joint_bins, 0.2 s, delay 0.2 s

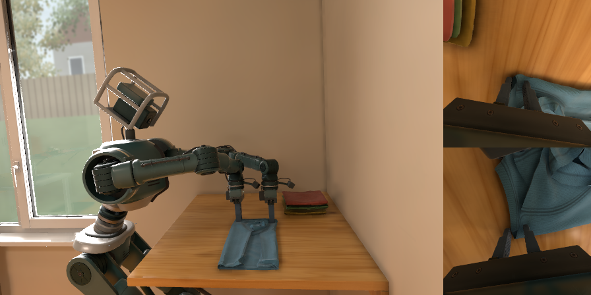R joints 97 -11 -107 73 -81 81 -97, 416 110 15, 4 -12 -99, 0 -99 12, 26. L joints 85 23 -90 73 91 -81 -130, 550 89 15, 1 -12 -99, 1 -99 12, 24. Torso joints 270. Base. Camera 570 -1198 451, -16 98 -11, 99 15 -6

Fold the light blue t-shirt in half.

128 128 128 128 128 128 128 55 128 128 128 128 128 128 128 55 128 128 128 128
